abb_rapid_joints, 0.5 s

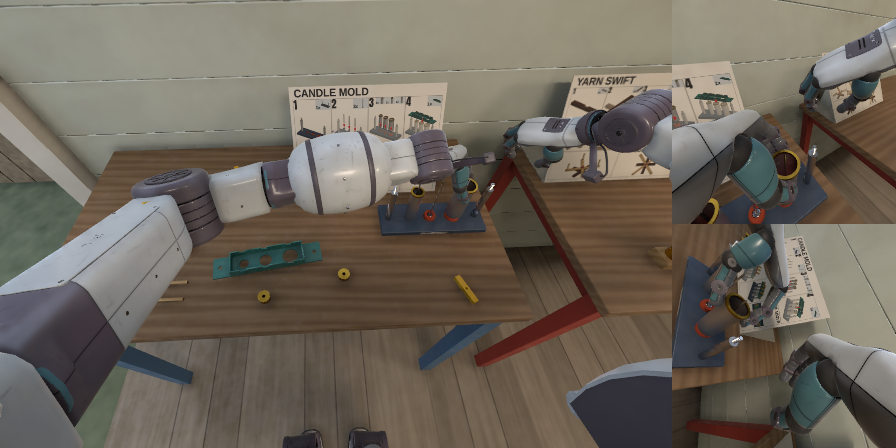R joints 40 79 -44 105 67 -37 -26, 648 -517 176, 34 -33 -88, 70 71 0, 45, tips 21 25 153, 30 90 155, 6 91 154. L joints 68 7 -83 93 32 -56 86, 588 -353 131, -14 -49 -86, -97 26 1, 37, tips 22 -28 153, 34 -85 155, 9 -86 154. Torso joints 565. Base. Head -3 55. Camera 104 -4 695, 57 -3 -82, -5 -100 0
T_ROB_R: MoveAbsJ [40.2,79.0,-44.4,105.1,66.8,-37.4,-25.9], vmax, fine, tool0;
T_ROB_R: g_MoveTo 44.6;
T_ROB_R: Set_thumb [21.5,25.4,153.1];
T_ROB_R: Set_index [29.6,90.2,154.9];
T_ROB_R: Set_middle [6.0,90.5,154.4];
T_ROB_L: MoveAbsJ [67.7,7.4,-83.3,92.7,32.0,-55.7,86.2], vmax, fine, tool0;
T_ROB_L: g_MoveTo 37.4;
T_ROB_L: Set_thumb [21.7,-27.8,153.3];
T_ROB_L: Set_index [34.2,-84.9,155.0];
T_ROB_L: Set_middle [8.8,-86.3,154.3];
Set_torso [565.4];
Set_base [0.0,0.0,0.0];
Set_head [-3.1,55.1];

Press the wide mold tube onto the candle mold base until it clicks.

T_ROB_R: Set_thumb [21.7,25.3,152.8];
T_ROB_R: Set_index [29.6,90.4,155.0];
T_ROB_R: Set_middle [6.0,91.1,154.5];
T_ROB_L: MoveAbsJ [67.1,7.4,-83.4,92.2,31.4,-55.2,86.1], vmax, fine, tool0;
T_ROB_L: g_MoveTo 22.7;
T_ROB_L: Set_thumb [25.7,-57.9,145.2];
T_ROB_L: Set_index [31.9,-68.6,150.8];
T_ROB_L: Set_middle [8.0,-72.2,149.3];
Set_head [-3.0,55.0];
